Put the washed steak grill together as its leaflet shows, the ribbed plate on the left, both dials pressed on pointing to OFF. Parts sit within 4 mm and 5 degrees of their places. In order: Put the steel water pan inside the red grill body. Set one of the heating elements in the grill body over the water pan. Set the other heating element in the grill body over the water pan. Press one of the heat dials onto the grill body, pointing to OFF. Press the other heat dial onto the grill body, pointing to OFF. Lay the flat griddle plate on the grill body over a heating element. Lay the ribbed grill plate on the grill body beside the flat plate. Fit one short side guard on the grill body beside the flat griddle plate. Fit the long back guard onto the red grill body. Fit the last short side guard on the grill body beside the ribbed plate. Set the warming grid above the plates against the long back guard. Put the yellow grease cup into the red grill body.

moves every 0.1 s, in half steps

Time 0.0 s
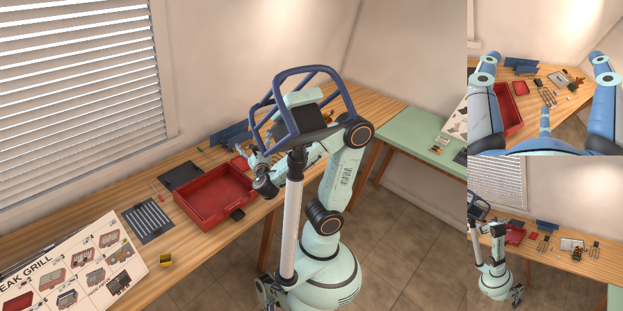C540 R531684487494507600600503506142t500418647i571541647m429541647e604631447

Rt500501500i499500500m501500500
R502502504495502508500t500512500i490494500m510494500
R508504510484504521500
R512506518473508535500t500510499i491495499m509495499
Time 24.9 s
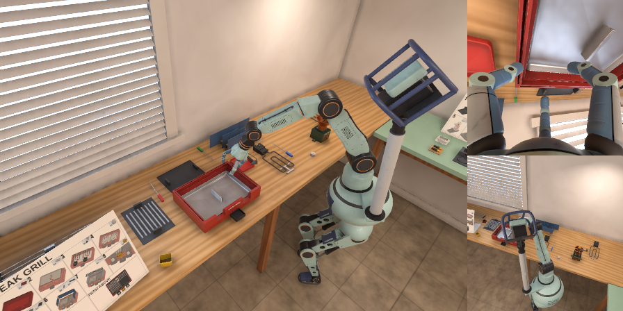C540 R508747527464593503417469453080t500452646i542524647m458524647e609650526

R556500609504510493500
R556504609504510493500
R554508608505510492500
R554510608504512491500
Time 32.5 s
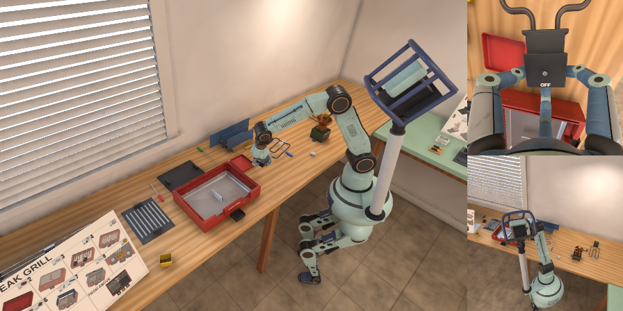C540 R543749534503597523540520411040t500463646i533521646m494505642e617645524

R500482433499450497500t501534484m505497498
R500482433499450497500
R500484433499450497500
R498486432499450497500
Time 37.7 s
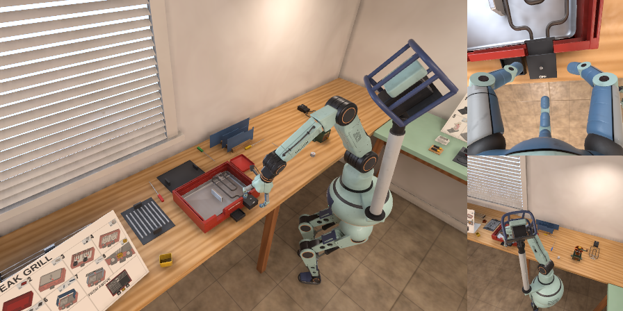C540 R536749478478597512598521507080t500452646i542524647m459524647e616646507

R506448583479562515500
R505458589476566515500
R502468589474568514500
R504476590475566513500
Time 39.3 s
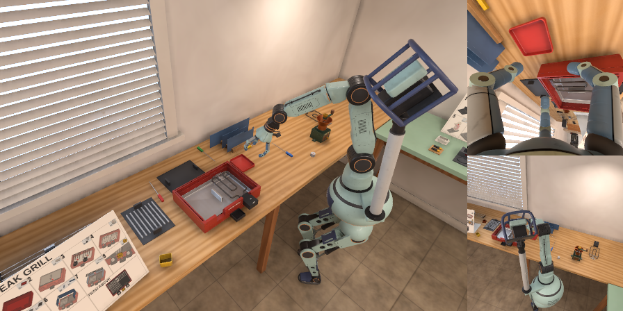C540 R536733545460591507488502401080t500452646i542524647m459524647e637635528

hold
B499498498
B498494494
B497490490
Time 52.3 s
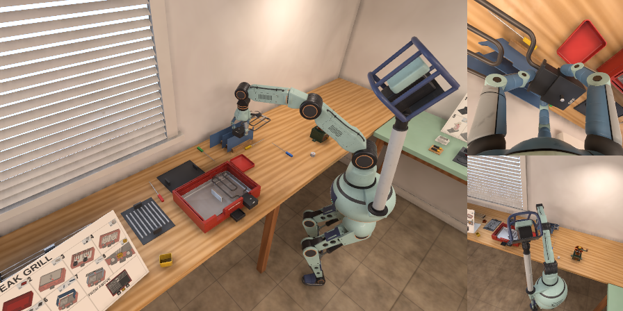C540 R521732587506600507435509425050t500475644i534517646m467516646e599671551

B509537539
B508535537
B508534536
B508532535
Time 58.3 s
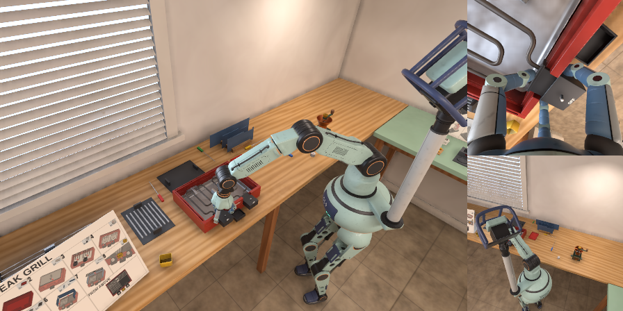C540 R495761457493600506567510427050t500474645i534517646m467516646e575658472

R500518500
R500510500
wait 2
R500500500
hold
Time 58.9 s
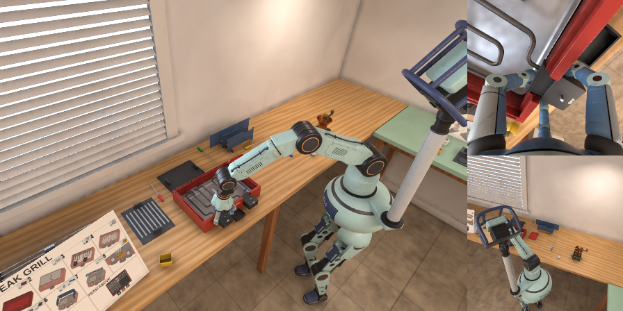C540 R495763457493600506567510427050t500474645i533517646m467516646e574659472

hold
hold
R500498500
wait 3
R500502500t500506498i463487483m537487483
Rt500502500i489497498m511497498
R499504502t500499500i501501500m499501500
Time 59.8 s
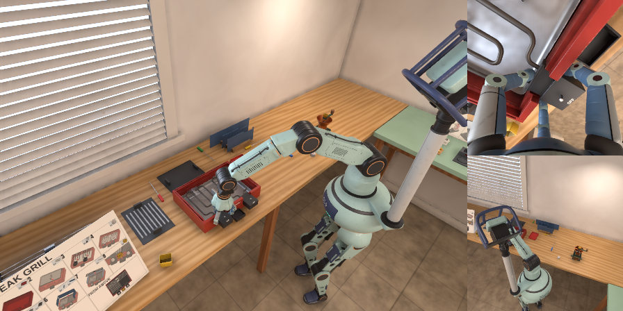C540 R496763457493600506567510427052t500473645i534516646m466515646e574659472

Rt500497499i503503500m498503500
Rt500494500i504503500m497504500
Rt500482501i510508500m491509500
Ri508507500m491509500
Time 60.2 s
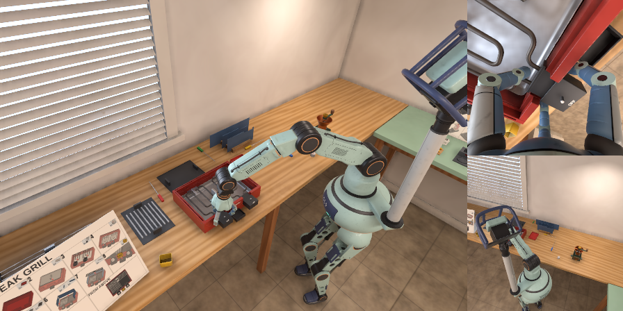C540 R495763457493600506567510427072t500461646i541522646m459522646e574659472

Rt500489501i502504500m496504500
Ri498500500m501500500
Rt500498500
Rm502499500
Rt500499500
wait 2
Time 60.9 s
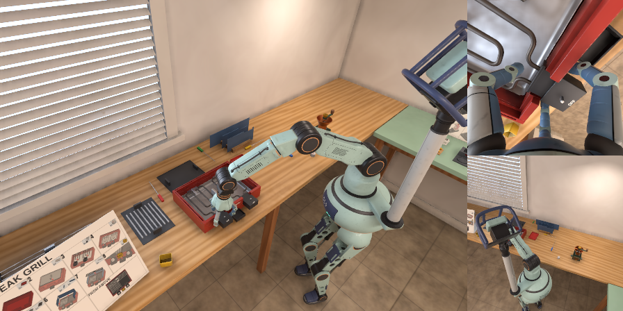C540 R495763457492600506567510427079t500453646i541523646m459524646e574659472

R500496500
R501478498
R504458500500502500500
R509440508498508503500
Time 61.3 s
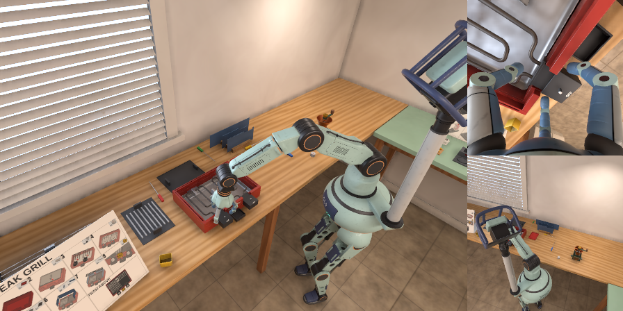C540 R496757457492599506566510426079t500453646i541523646m459524646e576656472

R518432524495518508500
R536436547489536517500
R553450570485552524500
R564464586480562523500
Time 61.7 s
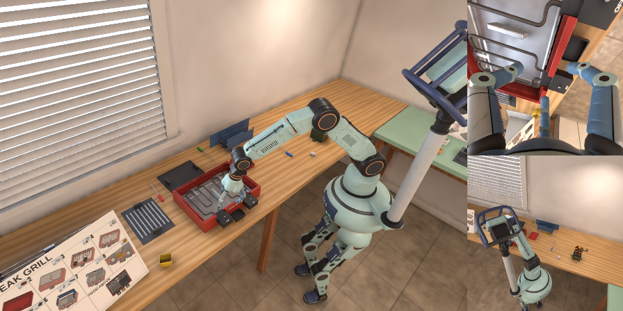C540 R504744469479598501538510408078t500453646i541523646m459524646e587637479

R568478594478562519500
R570488598478562516500
R575492598480560513500
R578496597484556506500
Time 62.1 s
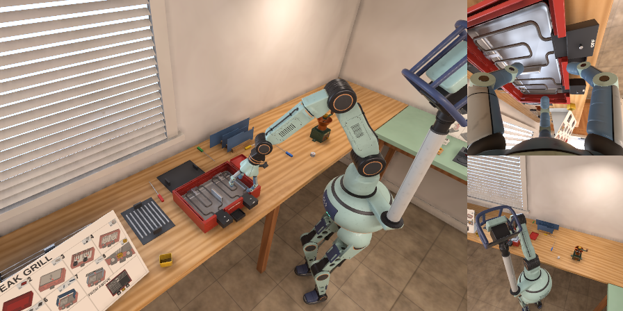C540 R520741490467594498492496400078t500453646i541523646m459524646e602623490

R578498597486552500500
R579502596488550497500
R578504593492546495500
R581506592494546491500
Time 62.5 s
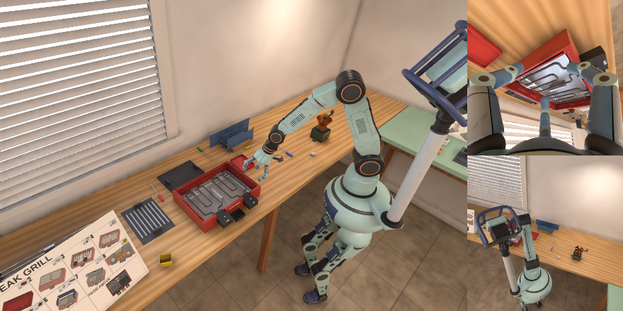C540 R537742512468595502456487411078t500453646i541523646m459524646e613617497

R584506592495544490500
R584508592495544490500
R582510591495544490500
R583514589496544488500
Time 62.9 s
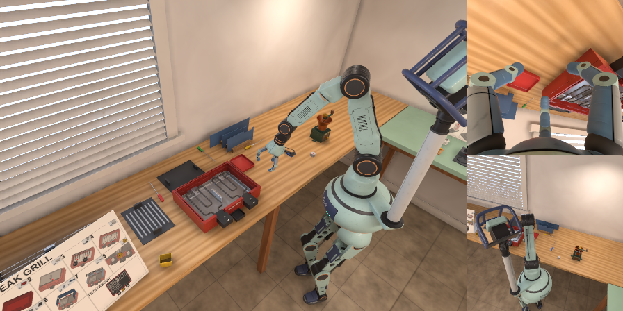C540 R556743532476597507428487432078t500453646i541523646m459524646e619614503

R585514590496544488500
R586514588495544490500
R589516588495546490500
R591518585495546490500
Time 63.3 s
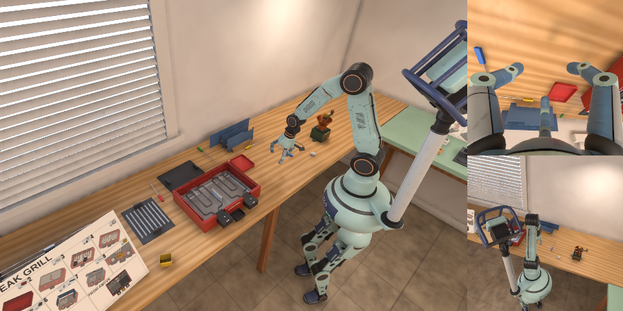C540 R575747551486599509408490461078t500453646i541523646m459524646e623614510

R593520581497548491500
R594520579495550492500
R596520576493552493500
R602522575493554493500
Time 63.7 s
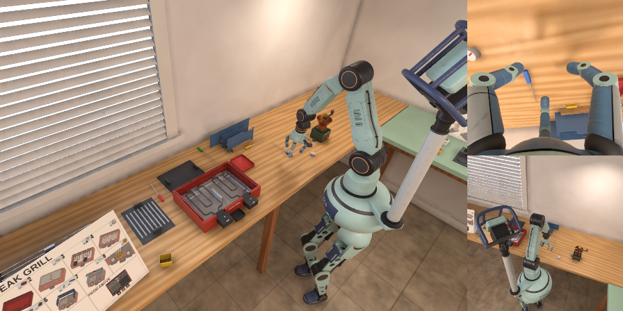C540 R596751568493600507400493500078t500453646i541523646m459524646e626616520

R602522570494556494500
R603522566493556496500
R604524564493556496500
R602528559493556496500
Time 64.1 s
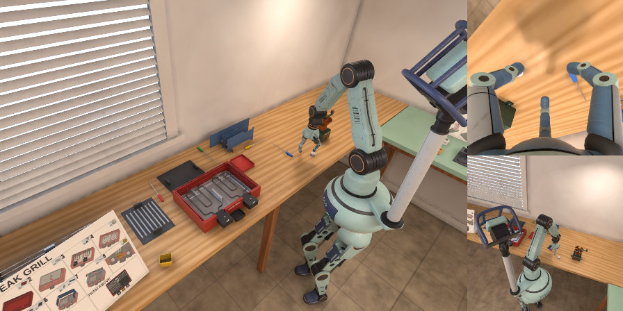C540 R619756582498600503409496542078t500453646i541523646m459524646e632619533

R592530550493552496500
R565530535495538497500
R543528523497524498500
R519518512499510497500
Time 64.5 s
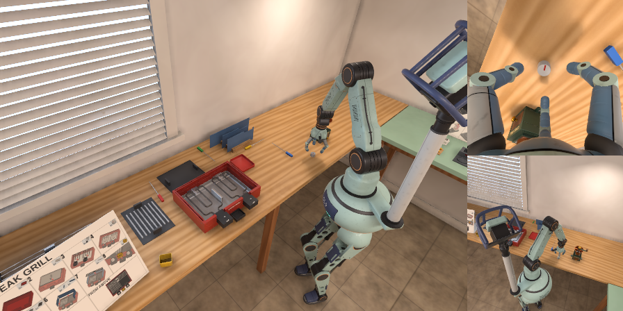C540 R632762588499600500423499564078t500453646i541523646m459524646e638624544

hold
R500500500501500498500
hold
R500506500t500507500i494497500m506497500
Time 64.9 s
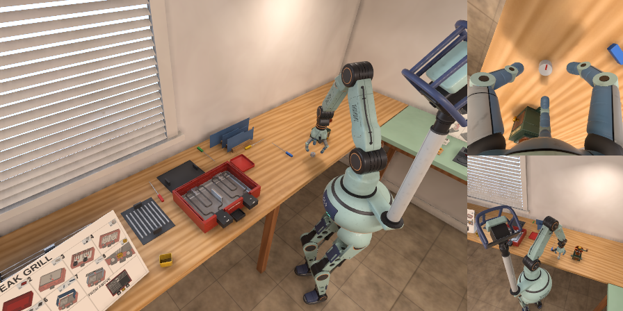C540 R632762589500600500423500564078t500453646i541523646m459523646e638624544

R499526497500504500500t500512500i490494500m510494500
R498542496500506500500t500512500i490494500m510494500
R499546497500504500500t500511500i490494500m510494500
R498540499t500505500i496498500m504498500
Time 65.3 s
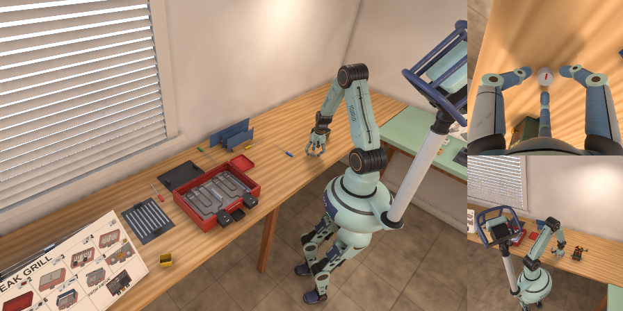C540 R632771588500600500425500566050t500468646i529516646m471517646e636628550

R500522500t500504500i496498500m504498500
R500506500t500503499i496498499m504498499
Rt500514495i482490493m518490493
Rt500505498i494497498m506497498
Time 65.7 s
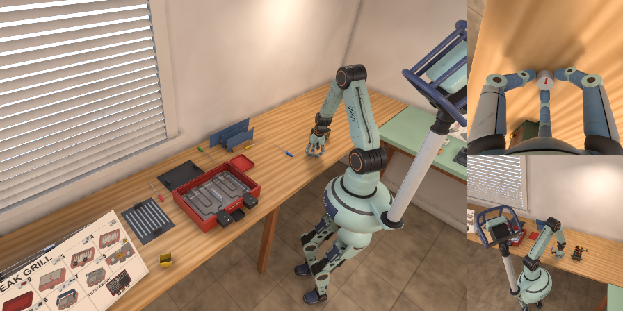C540 R632773588500600500425500566028t500477644i519511643m481511643e636630552

Rt500501502i500500502m500500502
Rt500496502i504502503m496502503
Rt500503500i496498500m504498500
Rt500510497i487493495m513493495
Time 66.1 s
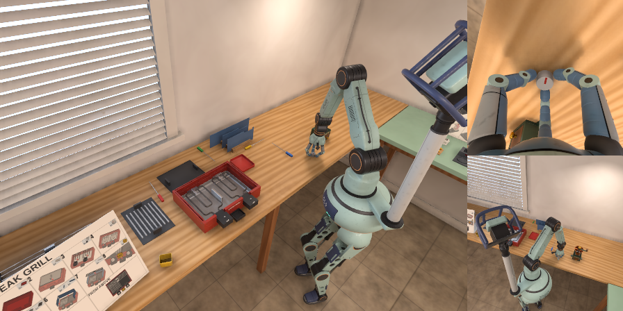C540 R632773588500600500425500566029t500477645i519511645m481511645e636630552

Rt500509501i493496501m507496501
Rt500499500i499500500m501500500
Rt500504498i494496497m506496497
Rt500508495i488493493m512493493
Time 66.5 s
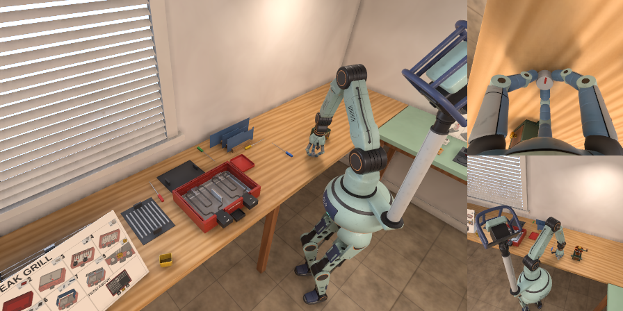C540 R632772588500600500425500566025t500478646i518510645m482510645e636630551

Ri489494494
Rm511494494
hold
hold
Rm510494495
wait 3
R497484498
R485468493500496500500
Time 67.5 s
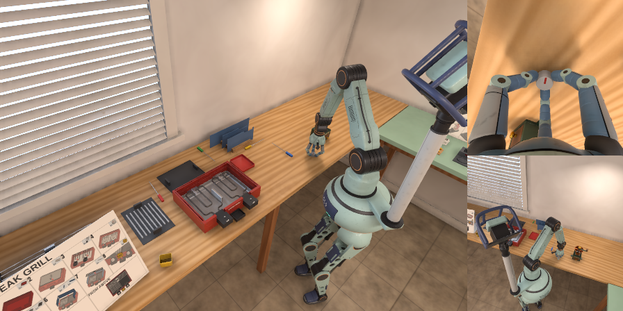C540 R632771588500600500425500566025t500479645i517509645m483510645e636629550

R459466478503488499500
R429472462504480500500
R407476449504474500500
R396480440504472500500
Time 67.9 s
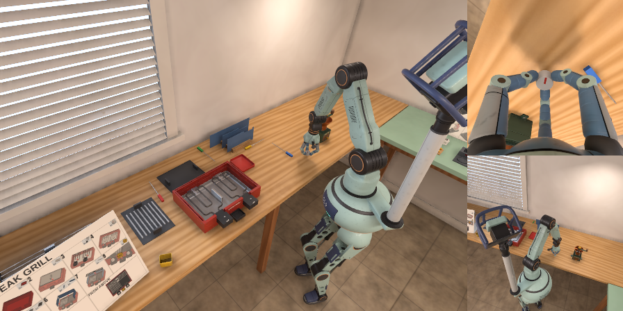C540 R618765581500600503417498555025t500479645i517509645m483510645e629624540

R393480433503472502500
R395480430502474504500
R399480428502474504500
R404480424501476506500
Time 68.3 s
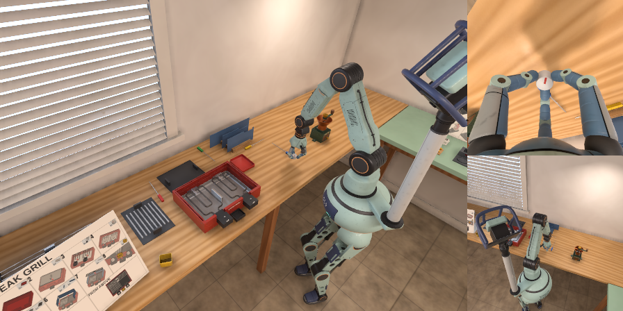C540 R595760565498600507407496537025t500479645i517509645m483510645e620621527

R407480416500476507500
R410478411497476508500
R415478410497478508500
R417478404498478511500
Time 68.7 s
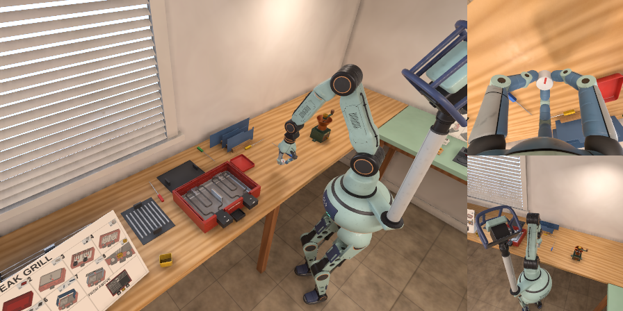C540 R576756546493600506402492520025t500479645i517509645m483510645e616618514

R422478400497476512500
R426478397497476512500
R428478397498476511500
R430478395499476509500
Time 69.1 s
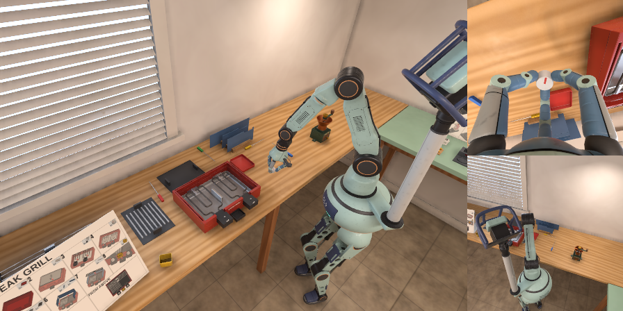C540 R559751524484599504401484503025t500479645i517509645m483510645e614617503

R432476395500476504500
R433474393500474500500
R432474392499472494500
R432474395500472488500
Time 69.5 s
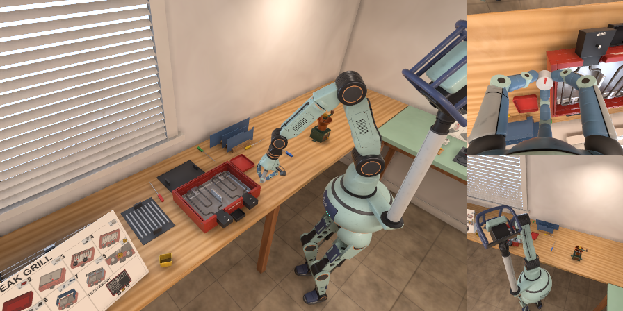C540 R545745500484599502403485483025t500479645i517509645m483510645e611617494

R435478401501474484500
R440482409500474481500
R455496433498480484500
R469508456498486489500
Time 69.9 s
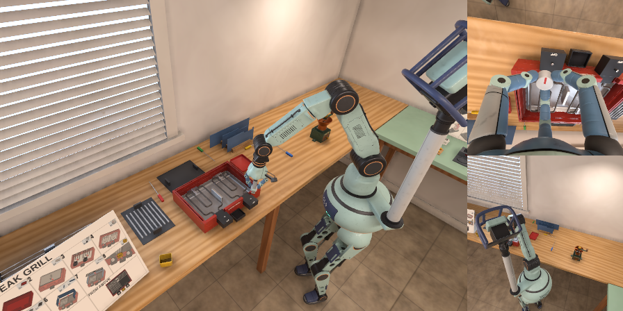C540 R533742481497600501406497466025t500479645i517509645m483510645e602624487

R485508479
R496502495498498499500
hold
R500500500
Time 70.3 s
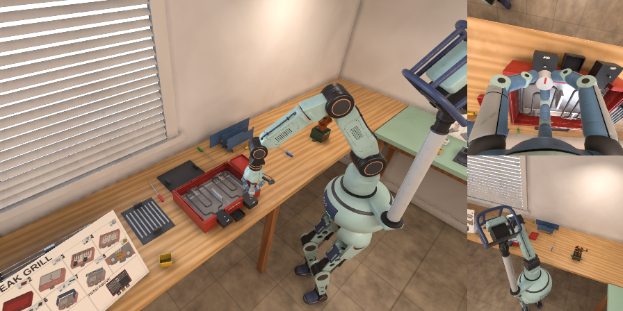C540 R531743479500600500407500463025t500479645i517509645m483510645e599626486

hold
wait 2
R500500500
hold
hold
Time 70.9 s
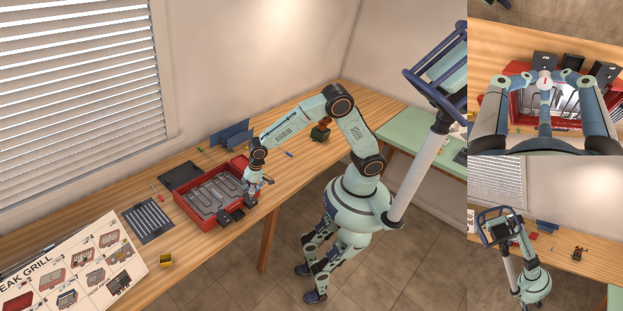C540 R531743478499600500407499463025t500479645i517509645m483510645e599626486

R500522500
R500542500501502498500
R500546500
R500538500
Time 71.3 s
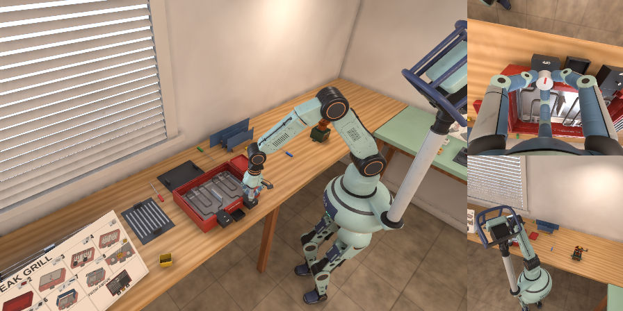C540 R531751478500600501407501464025t500479645i517509645m483510645e595629485

R500528500
R500520500
R500512500
hold
